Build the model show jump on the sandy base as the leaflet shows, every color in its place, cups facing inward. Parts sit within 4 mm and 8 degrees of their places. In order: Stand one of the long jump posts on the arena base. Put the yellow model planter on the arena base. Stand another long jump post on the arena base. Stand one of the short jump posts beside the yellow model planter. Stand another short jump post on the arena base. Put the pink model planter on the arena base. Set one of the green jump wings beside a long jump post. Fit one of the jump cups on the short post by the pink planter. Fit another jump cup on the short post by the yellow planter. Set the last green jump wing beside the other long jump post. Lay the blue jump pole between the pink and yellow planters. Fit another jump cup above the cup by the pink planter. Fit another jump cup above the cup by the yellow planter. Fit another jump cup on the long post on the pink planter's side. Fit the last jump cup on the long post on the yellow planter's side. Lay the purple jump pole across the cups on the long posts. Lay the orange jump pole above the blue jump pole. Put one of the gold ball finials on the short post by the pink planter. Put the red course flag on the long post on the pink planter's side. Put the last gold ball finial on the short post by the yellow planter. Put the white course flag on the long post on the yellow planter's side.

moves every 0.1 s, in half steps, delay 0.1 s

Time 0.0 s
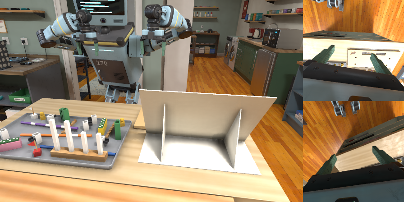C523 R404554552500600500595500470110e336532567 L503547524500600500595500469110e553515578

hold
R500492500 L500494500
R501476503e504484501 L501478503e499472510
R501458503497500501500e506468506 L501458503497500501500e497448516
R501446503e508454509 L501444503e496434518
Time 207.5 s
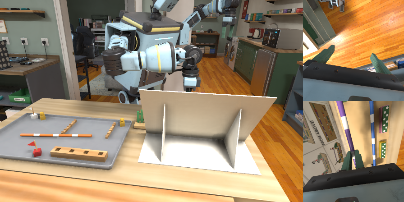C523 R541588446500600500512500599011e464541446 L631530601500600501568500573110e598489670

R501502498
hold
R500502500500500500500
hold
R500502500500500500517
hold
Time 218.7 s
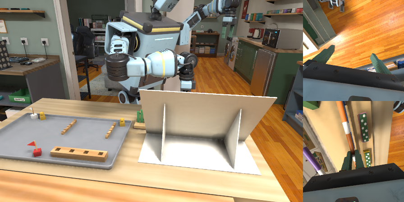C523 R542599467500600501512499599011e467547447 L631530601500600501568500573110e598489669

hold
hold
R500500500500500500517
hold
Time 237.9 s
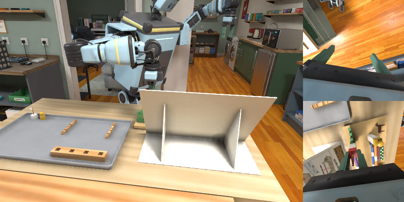C523 R502584451500600501513499599022e425535453 L631530601500600501568500573110e598489669

hold
R500500500
hold
hold
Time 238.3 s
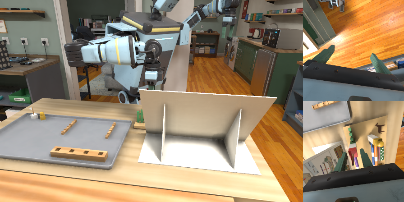C523 R502584451499600500513500599039e425535452 L631530601500600501568500573110e598489669

hold
R500482500
R500462500
R500438500
R497424501
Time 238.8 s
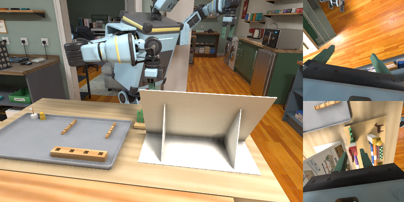C523 R502580451499600500513500599039e426534452 L631530601500600501568500573110e598489669

R485428495
R468448487502504501494
R439470475502508501500
R410490465500510500500
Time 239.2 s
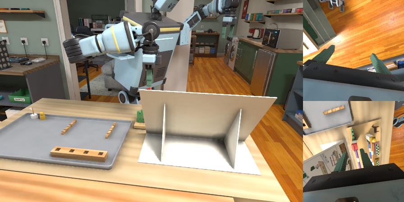C523 R499566450499600501514500599039e425531453 L631530601500600501568500573110e598489669

R392510463500514500500
R381526464500516500500
R379532470500520500500
R379534476497522501500e417490584
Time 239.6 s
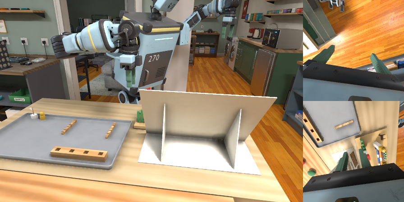C523 R477567442500600501523499597033e406530465 L631530601500600500568500573110e598489670

R380536480497524501500e427494585
R380536487500524500500e438496584
R379534495500524500500e446492585
R379534501499526502500e452492585
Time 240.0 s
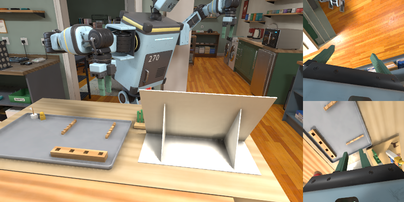C523 R455574438500600501538500593033e390528483 L631530601500600500568500573110e598489670

R379536508499526502500e458492587
R382536513500526500500e468496582
R381534521500526500500e472498583
R383534528499526502500e477500581
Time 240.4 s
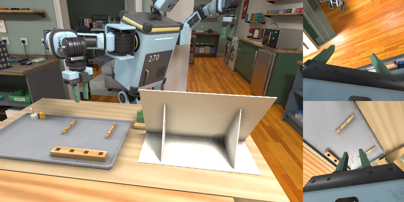C523 R425582439500600501557499582033e380526501 L631530601500600501568500573110e598489669

R385536535497526501500e481500580
R385536539500524500500e487502576
R387534546500522500500e491504575
R390536551500520500500e495508572
